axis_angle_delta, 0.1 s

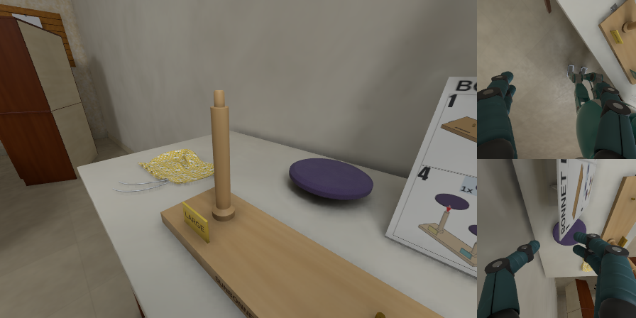R 541 -400 322, 18 17 -97, -70 71 0, 52, tips 0 -35 145, 12 34 146, -12 34 147. L 351 344 353, 0 0 -100, 1 -100 0, 126, tips 0 75 145, 12 -74 147, -12 -74 147. Base. Head 0 23. Camera 199 0 265, 92 0 -40, 0 -100 0

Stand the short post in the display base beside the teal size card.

right position: 0.0 0.0 0.0; gripper: 5.2; thumb: 0.0 0.1 0.0; index: 0.0 0.1 0.0; middle: 0.0 0.0 0.0
left position: 0.0 0.0 0.0
base: -0.2 0.1 -1.5
